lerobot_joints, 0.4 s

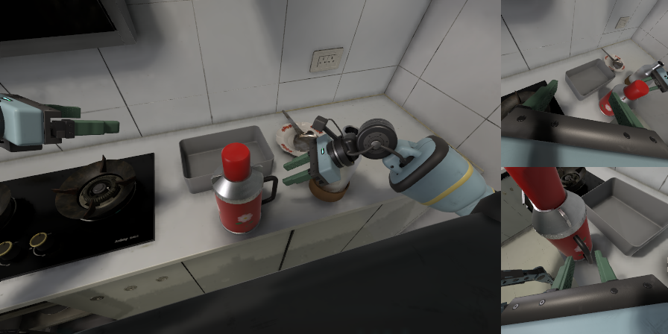R joints 35 55 -25 119 -97 62 -30, 436 -209 179, 30 68 -67, 91 -41 0, 39. L joints 67 47 -31 122 -111 73 15, 510 169 370, 59 -57 -57, -67 -74 4, 96. Torso joints 490. Base. Head -16 49. Camera 125 -21 610, 63 -18 -76, -27 -96 0
{"right_j1.pos": 34.5, "right_j2.pos": 55.2, "right_j3.pos": -24.6, "right_j4.pos": 119.1, "right_j5.pos": -96.5, "right_j6.pos": 62.2, "right_j7.pos": -29.7, "right_grip.pos": 35, "left_j1.pos": 66.6, "left_j2.pos": 46.7, "left_j3.pos": -30.8, "left_j4.pos": 121.5, "left_j5.pos": -111.3, "left_j6.pos": 73.3, "left_j7.pos": 14.9, "left_grip.pos": 87, "t1.pos": 490.0, "forward.pos": 0.0, "left.pos": 0.0, "turn_left.pos": 0.0, "pan.pos": -15.5, "tilt.pos": 49.2}

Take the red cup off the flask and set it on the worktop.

{"right_j1.pos": 33.8, "right_j2.pos": 55.5, "right_j3.pos": -25.8, "right_j4.pos": 118.4, "right_j5.pos": -100.3, "right_j6.pos": 61.9, "right_j7.pos": -28.1, "right_grip.pos": 35, "left_j1.pos": 71.7, "left_j2.pos": 36.2, "left_j3.pos": -42.9, "left_j4.pos": 126.2, "left_j5.pos": -122.5, "left_j6.pos": 80.1, "left_j7.pos": 27.7, "left_grip.pos": 87, "t1.pos": 490.0, "forward.pos": 0.1, "left.pos": -0.1, "turn_left.pos": 0.0, "pan.pos": -15.5, "tilt.pos": 49.2}
